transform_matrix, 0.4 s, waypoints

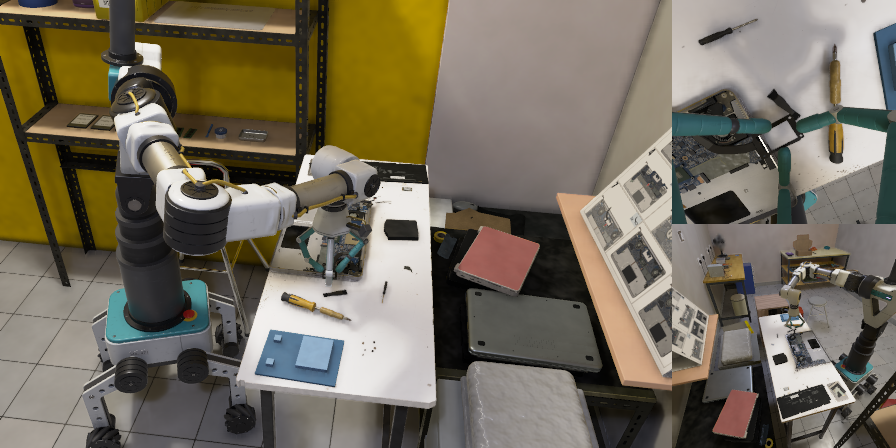R 430 -383 767, -2 -6 -100, -97 -25 4, 31, tips 0 -22 167, 19 11 167, -19 11 167. Camera 182 -1361 1668, 21 78 -59, 97 -23 4
matrix: 0.257 -0.966 -0.024 0.430 -0.965 -0.255 -0.065 -0.383 0.056 0.040 -0.998 0.767; gripper: 0.031; thumb: 0.000 -0.022 0.167; index: 0.019 0.011 0.167; middle: -0.019 0.011 0.167

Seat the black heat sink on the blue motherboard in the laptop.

matrix: 0.163 -0.987 -0.004 0.470 -0.986 -0.163 -0.015 -0.260 0.014 0.006 -1.000 0.773; gripper: 0.028; thumb: 0.000 -0.021 0.166; index: 0.018 0.011 0.167; middle: -0.017 0.010 0.166
